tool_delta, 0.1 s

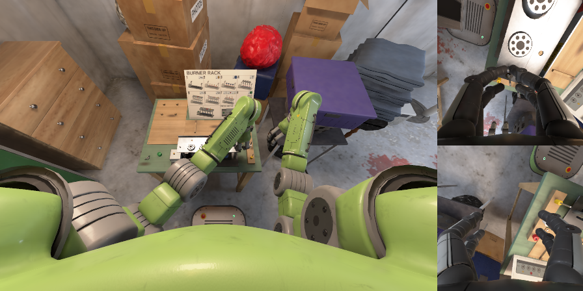R 324 655 392, 0 100 0, -94 0 -35, 98, tips 18 -57 147, 18 56 147, -18 56 147, -18 -57 147. L 99 639 344, 0 100 -1, -31 1 95, 0, tips 20 4 146, 18 -11 146, -18 -18 146, -18 18 146. Base. Head 0 62. Camera 797, 0 88 47, 100 0 0

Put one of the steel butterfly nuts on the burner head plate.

R500500500500500500501t500500500i500500500m500500500r500500500 L500498501499500559500t498498497i500508497m500500500r500500500 B500500500
